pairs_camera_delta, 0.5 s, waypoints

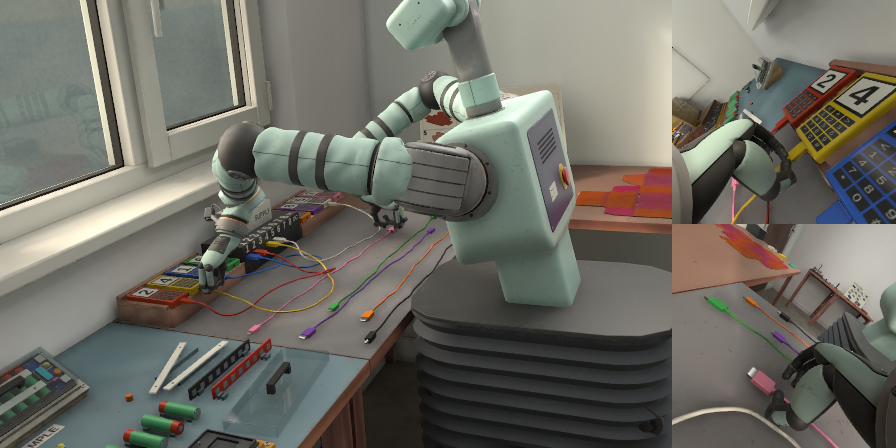R 133 13 1791, 16 88 45, 87 9 -49, 10, tips 14 24 90, 15 55 92, 5 36 62. L -241 135 1432, -3 94 34, 37 -31 88, 0, tips 14 -34 91, 16 -45 92, 5 -38 52. Base. Camera 573, -8 -95 -30

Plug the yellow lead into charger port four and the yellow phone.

R: position x=-1 y=+0 z=+0 rotation rx=+0.0 ry=+0.0 rz=-0.1 grip=+1 thumb thumb_x=+0 thumb_y=+0 thumb_z=+0 index index_x=+0 index_y=+0 index_z=+0 middle middle_x=+0 middle_y=+0 middle_z=+0 | L: position x=-7 y=-1 z=+2 rotation rx=+0.1 ry=+0.0 rz=+0.2 thumb thumb_x=+7 thumb_y=-27 thumb_z=-26 index index_x=+7 index_y=+25 index_z=-26 middle middle_x=+0 middle_y=+0 middle_z=+0 | base forward=+0 left=+0 turn_left=+0.0
